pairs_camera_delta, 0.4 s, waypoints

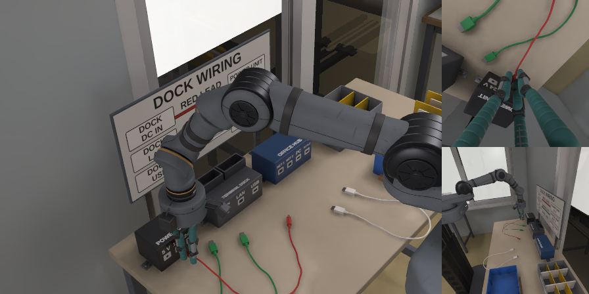R -72 251 1301, 6 79 62, 51 51 -69, 15. Base. Camera 1039, -7 -79 -61

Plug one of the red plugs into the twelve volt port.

position x=-6 y=-4 z=+7 rotation rx=-0.2 ry=-0.2 rz=-0.4 grip=-8
